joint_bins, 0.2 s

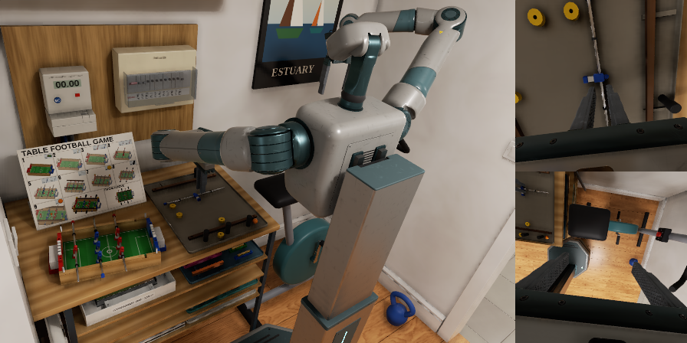R joints -15 130 22 117 127 -75 35, 462 -388 1376, 0 0 -100, 0 -100 0, 128. L joints 67 18 -95 71 72 -71 -33, 655 91 886, 1 -1 -100, 100 0 1, 22. Torso joints 916. Base. Camera -569 806 1903, 65 -54 -53, -57 -81 14

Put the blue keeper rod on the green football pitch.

128 128 128 128 128 128 128 255 128 128 128 128 128 128 128 44 128 128 128 128
